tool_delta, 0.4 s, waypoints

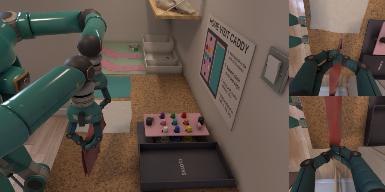R -148 469 495, 0 100 0, 100 0 5, 0, tips 0 -14 143, 12 -5 144, -12 -2 143. L -157 470 678, 1 100 1, 100 -1 6, 0, tips 0 7 142, 12 -6 142, -12 1 146. Base. Camera 1411, 1 52 85, 100 -3 0

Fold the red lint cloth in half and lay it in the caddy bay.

R499502500500500500501t500522488i500483489m500486492 L500500500t500478487i500511495m500521487 B500500500
